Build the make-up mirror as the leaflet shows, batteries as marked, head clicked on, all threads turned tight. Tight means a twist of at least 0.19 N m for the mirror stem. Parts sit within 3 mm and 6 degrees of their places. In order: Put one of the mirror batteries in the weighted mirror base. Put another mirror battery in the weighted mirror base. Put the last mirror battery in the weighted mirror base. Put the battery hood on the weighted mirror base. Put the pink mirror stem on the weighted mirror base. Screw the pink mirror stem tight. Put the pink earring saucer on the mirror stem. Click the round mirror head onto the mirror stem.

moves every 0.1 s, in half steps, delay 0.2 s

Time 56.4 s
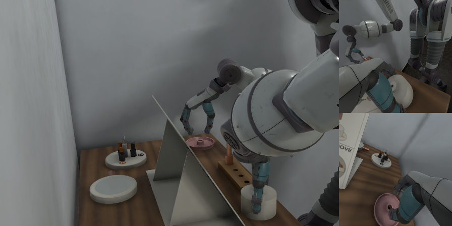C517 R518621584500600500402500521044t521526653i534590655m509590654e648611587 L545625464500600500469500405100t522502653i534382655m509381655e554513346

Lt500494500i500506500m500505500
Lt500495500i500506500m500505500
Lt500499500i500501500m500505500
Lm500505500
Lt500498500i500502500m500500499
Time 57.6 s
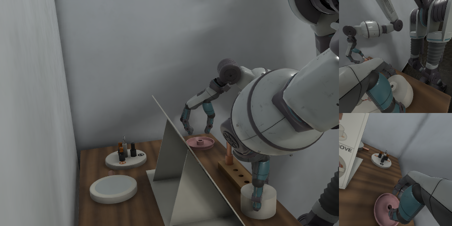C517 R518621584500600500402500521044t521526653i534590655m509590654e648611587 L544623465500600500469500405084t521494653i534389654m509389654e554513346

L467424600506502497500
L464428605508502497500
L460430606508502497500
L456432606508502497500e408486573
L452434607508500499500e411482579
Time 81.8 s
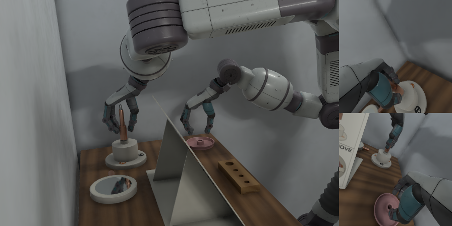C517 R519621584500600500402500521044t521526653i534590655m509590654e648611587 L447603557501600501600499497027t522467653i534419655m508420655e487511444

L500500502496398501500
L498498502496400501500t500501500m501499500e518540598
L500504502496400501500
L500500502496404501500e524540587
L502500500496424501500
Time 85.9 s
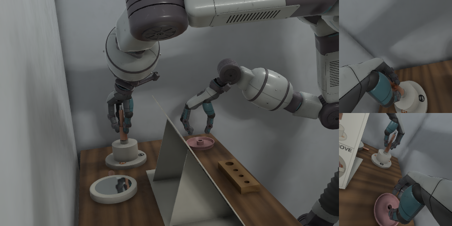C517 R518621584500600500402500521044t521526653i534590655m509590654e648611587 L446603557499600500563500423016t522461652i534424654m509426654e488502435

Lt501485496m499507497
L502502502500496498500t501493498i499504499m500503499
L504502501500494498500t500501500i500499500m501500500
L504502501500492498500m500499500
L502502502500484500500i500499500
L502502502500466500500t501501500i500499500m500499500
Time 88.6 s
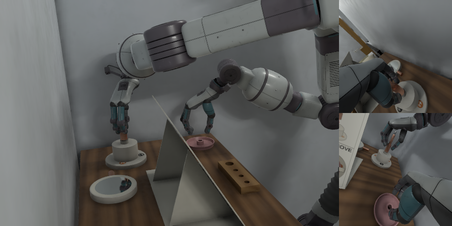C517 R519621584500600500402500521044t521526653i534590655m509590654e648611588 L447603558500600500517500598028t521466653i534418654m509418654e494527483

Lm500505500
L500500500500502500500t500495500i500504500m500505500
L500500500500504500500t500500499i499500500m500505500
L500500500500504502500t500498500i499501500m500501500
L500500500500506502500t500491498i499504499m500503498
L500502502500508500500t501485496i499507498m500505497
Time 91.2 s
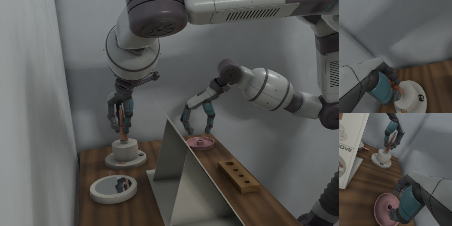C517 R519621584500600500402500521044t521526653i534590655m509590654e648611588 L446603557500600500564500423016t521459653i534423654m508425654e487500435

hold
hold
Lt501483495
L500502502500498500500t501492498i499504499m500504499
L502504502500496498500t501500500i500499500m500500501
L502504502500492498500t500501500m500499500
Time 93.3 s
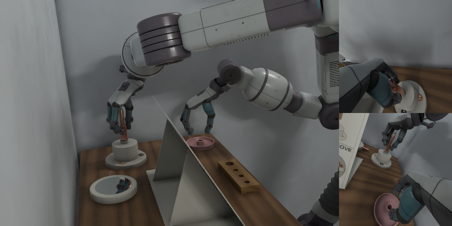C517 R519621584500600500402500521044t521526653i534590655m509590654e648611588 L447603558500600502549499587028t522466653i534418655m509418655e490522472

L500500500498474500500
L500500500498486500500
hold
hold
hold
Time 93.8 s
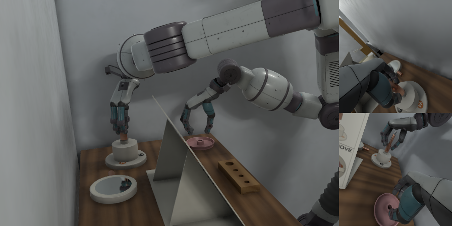C517 R519621584500600500402500521044t521526653i534590655m509590654e648611588 L447603558500600500517500599028t522466653i534418655m509418655e494528482

L500500500500502500500t500497500i500503500m500504500
Lt500495500i500505500m500506500
L500500500500502500500m500506500
L500500500500502500500t500496500i500505500m500506500
L500500500500504500500t500501500i500499500m500506500e497490496
L500500500500506500500t500494498i499503499m499503498
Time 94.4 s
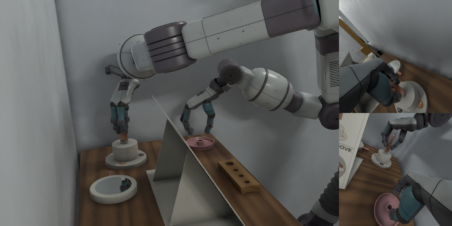C517 R519621584500600500402500521044t521526653i534590655m509590654e648611588 L447603558500600500518500598021t522463653i534421655m509423655e494528483

L500502500500508500500t501487496i499506498m499505497
L500504500500514500500t501486496
L500502500502532500500i499507499m500505498
L500504500502552500500i499507498
L500504498502576500500t500488497i499508498m500506498e480466440
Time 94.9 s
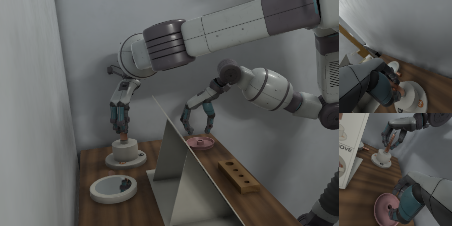C517 R519621584500600500402500521044t521526653i534590655m509590654e648611588 L447603558500600500525501597017t522461653i534422655m509426654e493526481

L500504498500592500500t501486496i499508497m500507497
L500504498500598500500t501484495i499509497e480454414
L500504500502600498500t501483495m500508496
L500504500502600498500e489460405
L500504500504600497500t502483495
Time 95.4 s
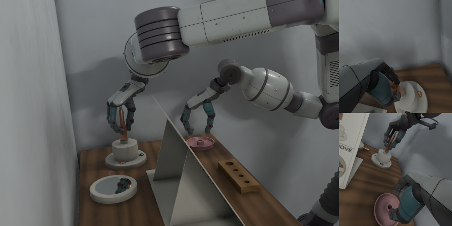C517 R519621584500600500402500521044t521526653i534590655m509590654e648611587 L447604557499600499576501565016t522461653i534423654m509426654e488518465

L500504500504600497500e498466407
L500504500504600497500
L502504500502596498500e503470429
L502504500504592497500e504466449
L502504502504574497500
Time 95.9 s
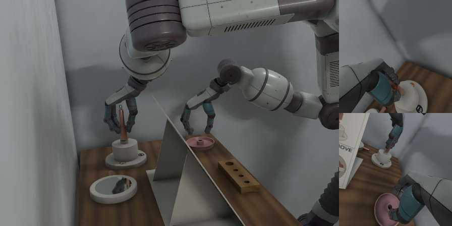C517 R519621584500600500402500521044t521526653i534590655m509590654e648611588 L447604557500600499596500471016t521460652i534423654m509425654e487508442

L502502502504550497500
L502502502502528498500
hold
hold
hold
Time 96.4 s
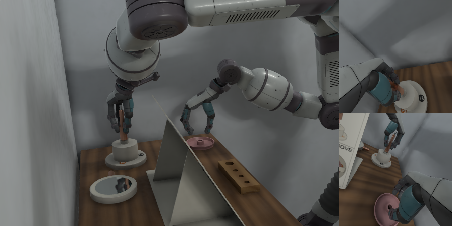C517 R518621584500600500402500521044t521526653i534590655m509590654e648611588 L446604557499600500565500424016t521460652i534422654m509425654e487501435

L500500500500500500500
hold
hold
hold
L500500500500500500500
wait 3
L502502502500496498500t502487497i498508498m499507498
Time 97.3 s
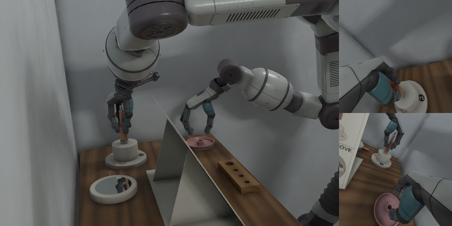C517 R518621584500600500402500521044t521526653i534590655m509590654e648611588 L446603557499600500563501423016t521460652i534422654m509425654e487501435

L504502501500494498500t501495499i499503499m500503499
L504502501500490498500t501500500i500499500m500499500
L502502502500484500500t500501500
L502502502500468500500i500499500
L502500502500448500500t501501500i500499500m500499500e500526514
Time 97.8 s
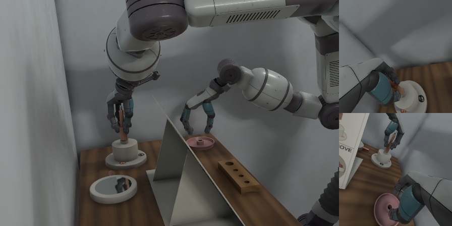C517 R518621584500600500402500521044t521526653i534590655m509590654e648611588 L446603557500600500568500427019t521461653i534421654m509424654e487502435

L502500502500426500500t501502500i500497500m500498500
L503498504498408502500t501503500i500496500m500497500e497530555
L502502502498400500500i500498500m500498499
L501498504498398502500t500501500e498528589
L500500502496398503500i500501500m500499500
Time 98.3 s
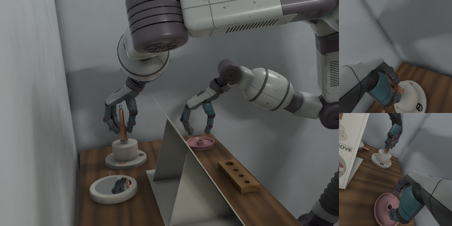C517 R519621584500600500402500521044t521526653i534590655m509590654e648611587 L447603557501600501598499479025t521464653i534417655m509420655e487509440

L501500504496400501500t500501500m500498500e506534602
L501502504496400501500
L500498502496400501500i499500500m500499500e516542599
L500500502496400501500t500501500
L500500502496404501500e524540587
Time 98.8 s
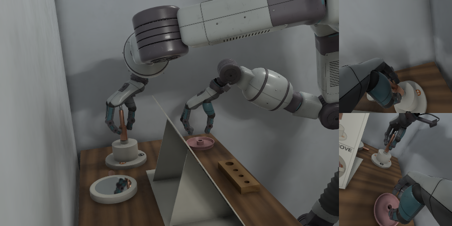C517 R519621584500600500402500521044t521526653i534590655m509590654e648611588 L447603558500600502577499564027t521465653i534418655m509418654e488518463

L502502502496424501500
L500500502496450501500
L502502500498474500500
L500500498498488500500
hold
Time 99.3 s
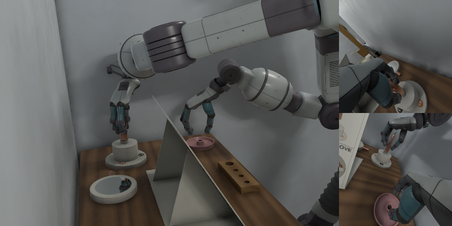C517 R518621584500600500402500521044t521526653i534590655m509590654e648611588 L447603558500600500520500598028t521466653i533418654m509418654e493528481

hold
hold
Lt500497500i500503500m500503500
Lt500496500i500505500m500504500
L500500498500502500500m500504500
L500500500500504500500t500497500i500505500m500504500
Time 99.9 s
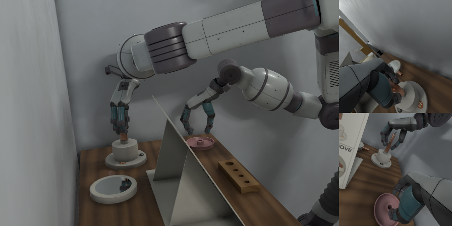C517 R519621584500600500402500521044t521526653i534590655m509590654e648611588 L447603558500600500518500598027t521466653i533418655m509419654e494528482

L500500500500504500500t500502500i500499500m500504500
L500500500500504500500i500499500m500504500
L500502500500508500500m500504500
L500502500500516500500t500497500i500502500m499500500
L500504500500534500500t501491499i500505499m499502499e490484475
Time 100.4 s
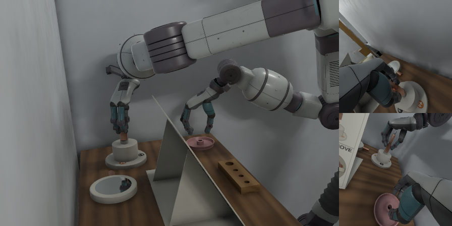C517 R519621584500600500402500521044t521526653i534590655m509590654e648611588 L447603557500600500520500598021t521464653i534422655m509424654e494528482

L500504500502552500500t501486497i499508498m499504498
L500504498502574500500m500505498e480466438
L500502498502590500500t501487496i499508497m500506497
L500502498502598500500t501485495i499509497m500507497e480456414
L500502498502600498500t501484495
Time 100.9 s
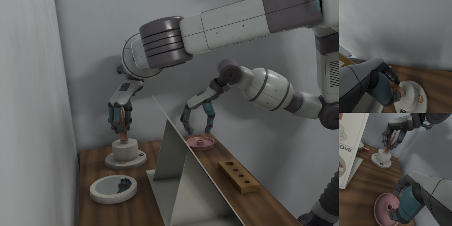C517 R519621584500600500402500521044t521526653i534590655m509590654e648611588 L447604557500600500556500583017t522461653i534423655m508426654e491523473

L500502498502600498500e489458405
L500502498502600500500
L500502498504600499500e498466407
L502502498504600497500
L502502498504596497500e503470431
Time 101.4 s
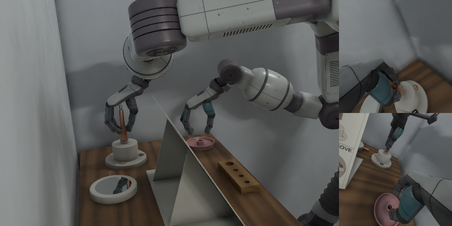C517 R519621584500600500402500521044t521526653i534590655m509590654e648611587 L447604557499600499600501507016t521461652i534423654m509426653e487512451

L500502498504590497500
L500502500502572498500
L502502500502550498500e500472488
L502502500502528498500
hold
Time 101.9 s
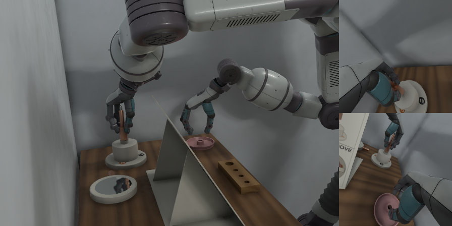C517 R518621584500600500402500521044t521526653i534590655m509590654e648611588 L446604557499600499573500432016t522460652i534423654m509426654e487504435

hold
L500500500500500500500
hold
hold
Lt502486496i498510497
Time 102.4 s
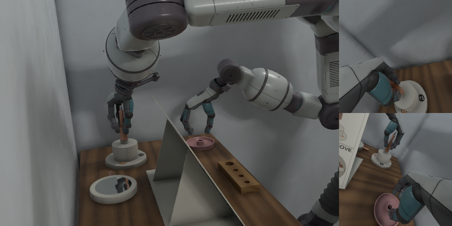C517 R518621584500600500402500521044t521526653i534590655m509590654e648611588 L446604557499600500564501423016t521460652i534423654m509426654e487501435

L500500500500500500500
hold
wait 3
L502500500500496498500t501492498i499506499m500504499
L502502500499492496500t500499500i500501500m500501500
L502502500499488496500t500501500i500499500m500499500
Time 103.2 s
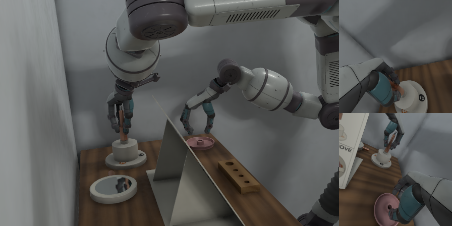C517 R518621584500600500402500521044t521526653i534590655m509590654e648611588 L446604557498600500563501422016t522460652i534423654m509426654e487501435

L502500502500482498500
L502500502500466500500t500501500i500499500
L502500502500446500500m500500499e498526514
L502500502500424500500t501504500i500497500m500498500
L501500504500408500500t501503500i500497499m500498499e497532557
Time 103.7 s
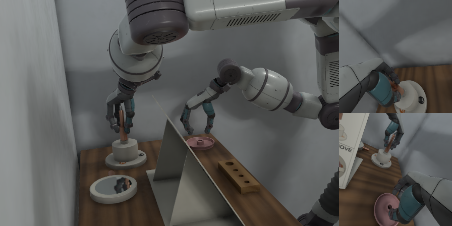C517 R519621584500600500402500521044t521526653i534590655m509590654e648611588 L447604557500600500577500436020t521462653i535420655m509423654e487504435

L501500504498400500500t500502500
L499496504498398502500e498528591
L500502502496396501500m500498500
L499498504496398501500t500501501i499500501m500498501e506536602
L501500504496398501500m500498501
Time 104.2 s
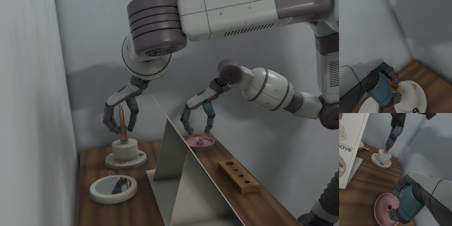C517 R519621584500600500402500521044t521526653i534590655m509590654e648611588 L447604557501600502599499514026t522465653i535417654m509420653e487512448

L500500502496398503500t500501500e518542598
L502502502496398501500
L500498502496402501500m500499500e524540589
L502502502496424501500
L502500502496450501500
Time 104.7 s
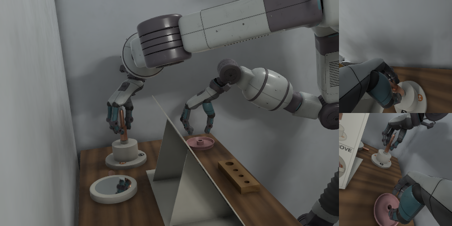C517 R518621584500600500402500521044t521526653i534590655m509590654e648611588 L447603558500600502557499582028t521466653i534417655m509418654e490523472

L502500500498472500500
L500500498498486500500
L500500500
hold
hold
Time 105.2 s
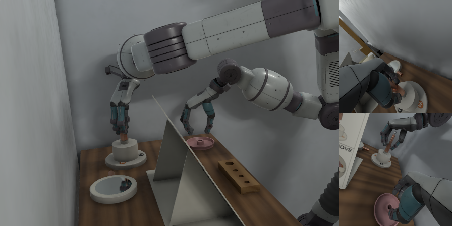C517 R519621584500600500402500521044t521526653i534590655m509590654e648611588 L447603557500600500518500598029t521466653i534417655m509417654e494529482

hold
Lt500497500i500505499m500503500
Lt500496500i500506499m500505500
L500500500502502500500i500506500
Lt500497500i500501500m500505500
L500500500500504500500t500501500i500499500m500505500
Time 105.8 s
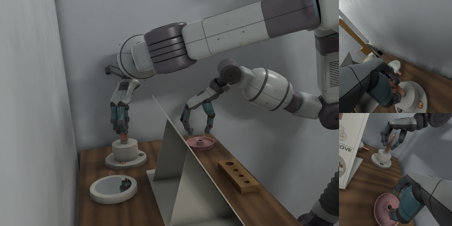C517 R519621584500600500402500521044t521526653i534590655m509590654e648611588 L447603558500600500518500598023t522464653i534421654m509420654e494529483

L500500500500506500500m500505500
L500502500500510500500m500502500
L500504500500516500500t500495499i499503499m500502499
L500504502500532500500t501491498i499505499m500503498e491482479
L500504500500552500500
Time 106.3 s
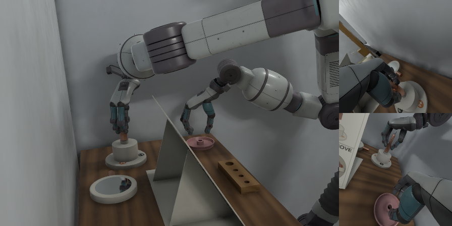C517 R519621584500600500402500521044t521526653i534590655m509590654e648611588 L447603557500600500523500597021t521464653i534421655m509426655e493528481

L498502500500574500500t500491498i499505499m500503498
L498502500502590500500t500490497i499506498m500504498e480460424
L498502498502598498500t501488497i499507498m500506498
L498502498502600498500t502487497i499508498m500507498e483456407
L500502500502600500500t502484496i499508498m500507497
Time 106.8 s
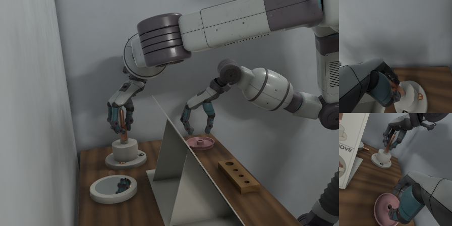C517 R519621584500600500402500521044t521526653i534590655m509590654e648611588 L447604557500600499569501572017t521461652i533422654m509426654e489521469

L500502500504600499500t502483495e493464406
L498502502504600497500
L498504502504598497500e501470417
L500502502504596497500
L500502502504592497500e504466449
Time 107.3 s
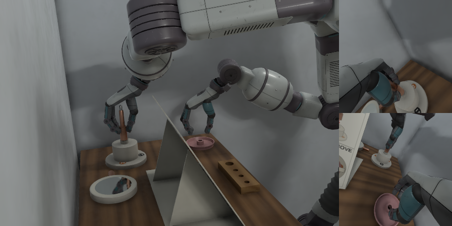C517 R518621584500600500402500521044t521526653i534590655m509590654e648611588 L447604557500600499599500489016t521461653i534423654m509426654e487511446

L501502504504572497500
L501502504502550498500
L501502504502526498500
hold
hold
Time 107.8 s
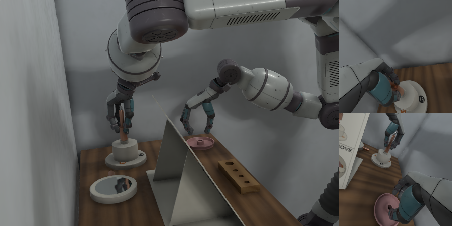C517 R518621584500600500402500521044t521526653i534590655m509590654e648611588 L446604557499600499570500428016t520461652i534423654m509426654e487502435

L500500500500500500500t504484495i498508497
hold
hold
hold
L500500500500500500500
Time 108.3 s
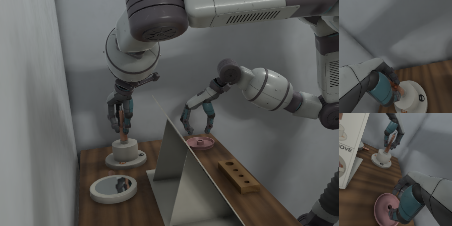C517 R519621584500600500402500521044t521526653i534590655m509590654e648611588 L446604557499600500564501423016t521461652i533423654m509426654e487502435

hold
hold
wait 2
L500500502500496498500t502491498i499505499m500504499
L503502504500494498500t500499500i500501500m500501500
L503502504500490498500t500501500i500499500m500499500
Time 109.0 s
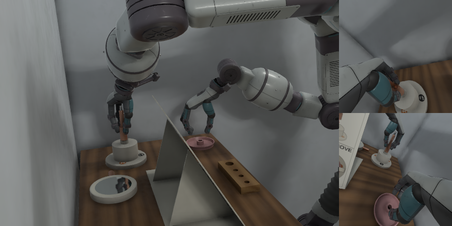C517 R519621584500600500402500521044t521526653i534590655m509590654e648611588 L446604557499600500563501423016t521461652i533422654m509426654e488502435

L502502502500484500500
L504500501500466500500t501500500i500499500m500499500
L504500501500448500500t501500500i500498500m500498500e500526512
L502500502500426500500t501503500i500496500m500497500
L502500502498408502500i500497500e497532555
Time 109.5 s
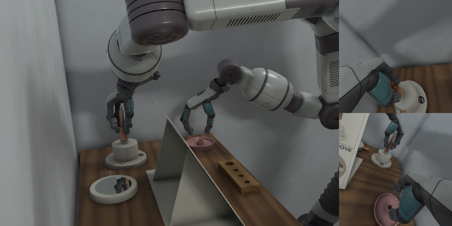C517 R518621584500600500402500521044t521526653i534590655m509590654e648611588 L446604557500600500574500433020t521463653i534421654m509424654e488505435

L502500502498400502500t500502500i500499500
L500498502496400503500i500501500e498528589
L500498502496400501500t500499500
L501498504496398501500t500499500m500498500e508534600
L500500502496398501500t500501500i500499500m500497500
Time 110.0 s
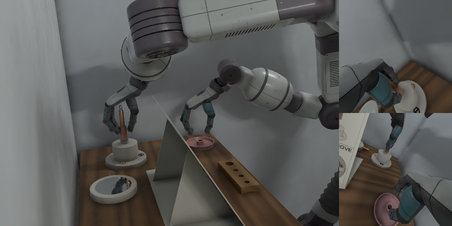C517 R519621584500600500402500521044t521526653i534590655m509590654e648611588 L447604557501600501600499506026t521465653i534418654m509421654e487514448

L500500502496400503500e518540598
L500502502496400501500
L500500502496404501500e524536589
L502502500496424499500e517518570
L500498500496450501500
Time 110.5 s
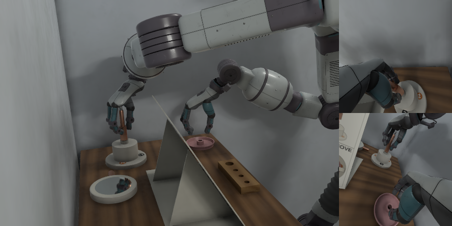C517 R519621584500600500402500521044t521526653i534590655m509590654e648611587 L447603558500600502556498583028t521466653i534418654m509418654e491524472

L500498500496474501500
L500500500498488500500
hold
hold
hold
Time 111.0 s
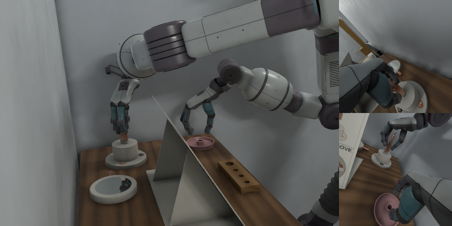C517 R518621584500600500402500521044t521526653i534590655m509590654e648611588 L447603558500600500518500598028t521466653i534418654m509418654e494527483

Lt500499500i500501500m500501500
L500498500500502500500t500496500i500504500m500504500
hold
L500500498500502500500t500496500i500504500m500504500
L500502498500504500500t500497500i500505500m500504500
L500502500500506500500t500502500i500499500m500504500
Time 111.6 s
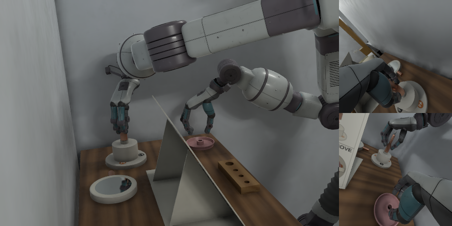C517 R519621584500600500402500521044t521526653i534590655m509590654e648611588 L447603558500600500518500598022t521463653i534421654m509421654e494527482

L500502500500508500500m500504500
L502504500500516500500m500501500
L502504500500532500500t501493499i499505499m500501499e490484475
L500502500502552500500t501488498i499508499m500503499
L500502498502574500500t501487497i499508498m500504498
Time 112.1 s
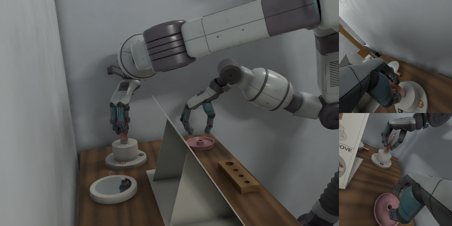C517 R519621584500600500402500521044t521526653i534590655m509590654e648611588 L447604557500600500526500597022t521465653i534420655m509426654e493527481

L500500498502590500500t501488497i499508498m500505498e480456424
L500502498502598500500t501486496i499509497
L500502498502600500500t501484495i499510497m499506497e484454411
L500500500502600500500
L500500500502600498500t502484495e493464406
